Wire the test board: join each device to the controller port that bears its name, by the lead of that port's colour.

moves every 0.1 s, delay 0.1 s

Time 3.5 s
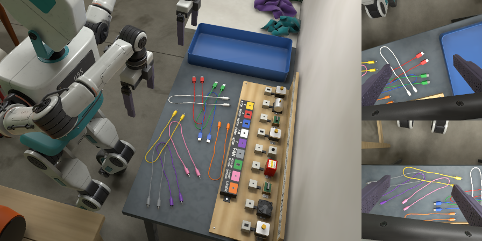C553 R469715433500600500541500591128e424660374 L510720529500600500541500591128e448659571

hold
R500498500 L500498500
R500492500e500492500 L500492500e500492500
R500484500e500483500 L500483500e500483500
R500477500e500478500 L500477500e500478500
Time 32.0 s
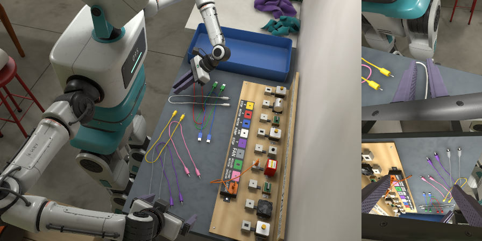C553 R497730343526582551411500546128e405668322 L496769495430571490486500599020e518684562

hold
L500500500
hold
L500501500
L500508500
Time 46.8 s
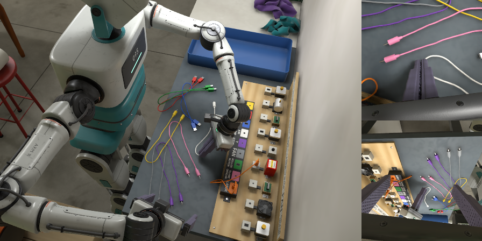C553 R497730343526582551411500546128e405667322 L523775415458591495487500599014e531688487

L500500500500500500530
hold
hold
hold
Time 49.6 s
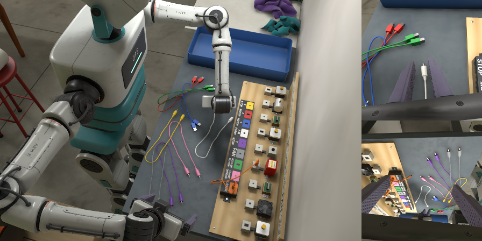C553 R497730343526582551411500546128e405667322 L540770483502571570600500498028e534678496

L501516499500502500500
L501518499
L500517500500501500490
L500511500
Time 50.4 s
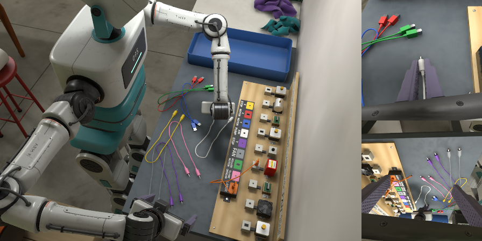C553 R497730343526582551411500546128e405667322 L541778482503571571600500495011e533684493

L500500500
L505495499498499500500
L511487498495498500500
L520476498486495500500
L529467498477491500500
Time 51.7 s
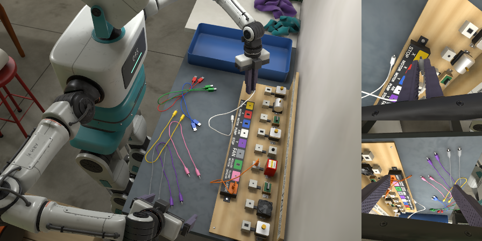C553 R497730344526582551411500546128e405668322 L579755480513594469592500540011e522674556

L537517500476488486500e488527514
L521524501487493491500
L509519500495497496500
L502510499
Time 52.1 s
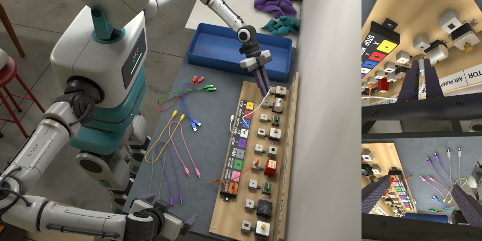C553 R497730343526582551411500546128e405668322 L596763480539571441583500555011e516687564

L499505499
hold
hold
hold
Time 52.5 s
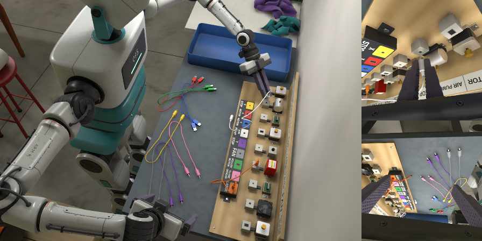C553 R497730343526582551411500546128e405668322 L596764480540571441583500556011e516687564

hold
hold
hold
L500501499
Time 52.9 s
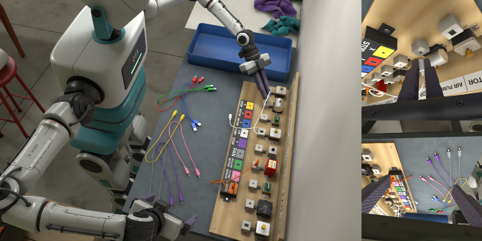C553 R497730343526582551411500546128e405668322 L596764480539571441583500556011e516687564

hold
hold
hold
hold
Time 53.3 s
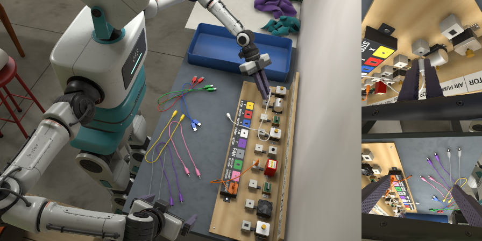C553 R497730343526582551411500546128e405668322 L596764479539571441583500556011e516688563

hold
hold
hold
L500503501
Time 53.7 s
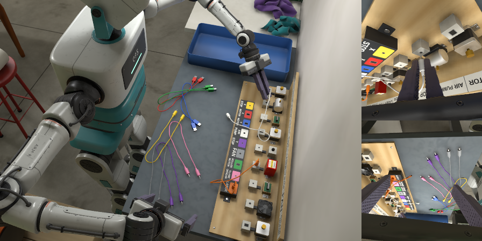C553 R497730343526582551411500546128e405668322 L596765479539571441583500556011e516688563

L500507501
L500508500
L500508501
L500508502
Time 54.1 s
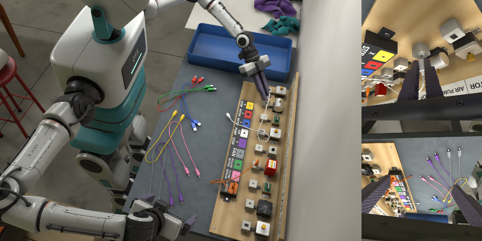C553 R497730344526582551411500546128e405668322 L596767480539571441583500556011e516689563

L498510503501500501500
L497513503502500502500
L496516504503500502500
L496518505503500503500
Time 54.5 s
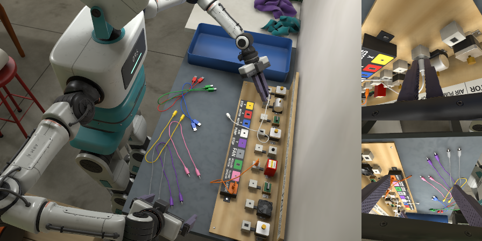C553 R496730343526582551411500546128e405668322 L596769480540570441583500556011e516690563

L495518506
L495519506504500503500
L495518506
L497510503503500503500
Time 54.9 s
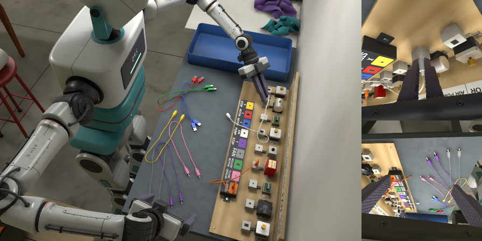C553 R496730343526582551411500546128e405668322 L596769480541570441583499556011e516691563

L499502500501500502500
L499501500
L499500500
hold
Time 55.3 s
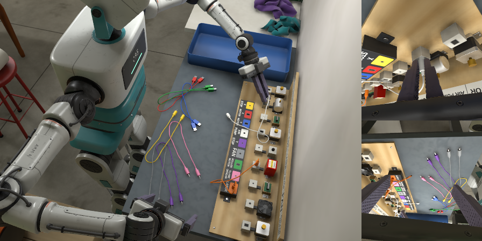C553 R497730344526582551411500546128e405668322 L596769480540571441583500556011e516690563

hold
L499500500500501500510
hold
hold
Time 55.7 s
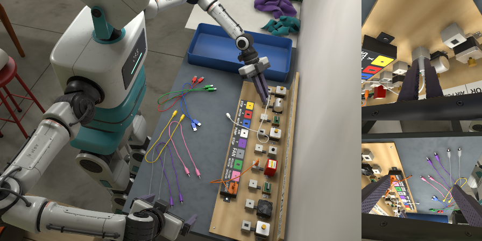C553 R497730344526582551411500546128e405668322 L596769480540571441583500556011e516690563

hold
hold
L501500500
L500497502
L497491505
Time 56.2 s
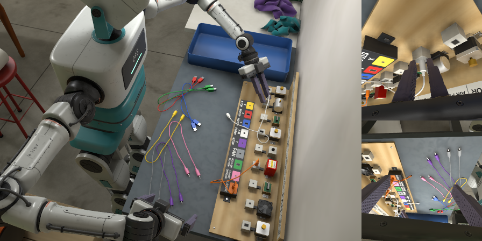C553 R497730343526582551411500546128e405668322 L596769480539571441583500556021e516690563

L495478508501500501500e495485508
L493464509504501503500
L490455505510504506507
L483454496517507511500
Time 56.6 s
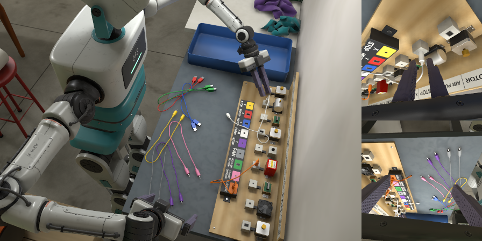C553 R497730344526582551411500546128e405667322 L593757483536575444584500555021e514682566

L472463487524509514500
L459481481530511516500e530466457
L452497478533512516500e533469443
L450505477534512515500e532475430
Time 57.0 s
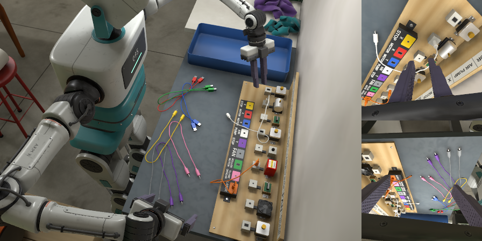C553 R497730344526582551411500546128e405667322 L582745478516594468590500544028e522671556

L455518480534511513500
L463533483532511510500
L471543487528510508500
L479544490522507506500
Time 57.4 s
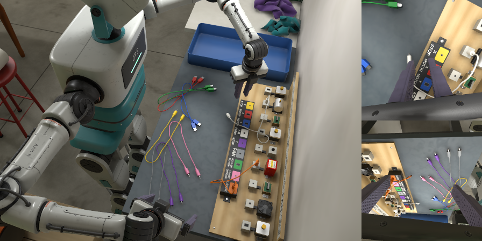C553 R497730343526582551411500546128e405667322 L562752470495598518596499527028e534666523

L485537493513505503500e501522456
L490526495505503501500
L494514497
L498505499
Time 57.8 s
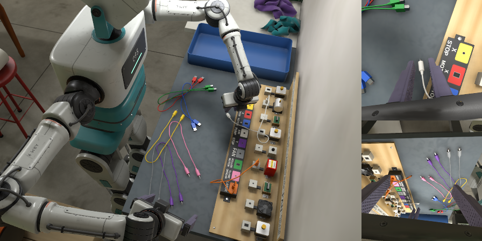C553 R497730343526582551411500546128e405667322 L555768466492591541598500519028e535676503

hold
hold
L500504499500499500491
L501508499
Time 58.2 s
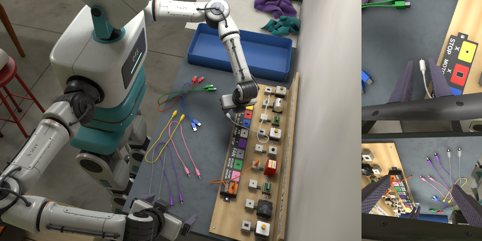C553 R497730343526582551411500546128e405667322 L554770466492591540598500519028e535676503

L501510499
L500510500
L500513500
L501515500
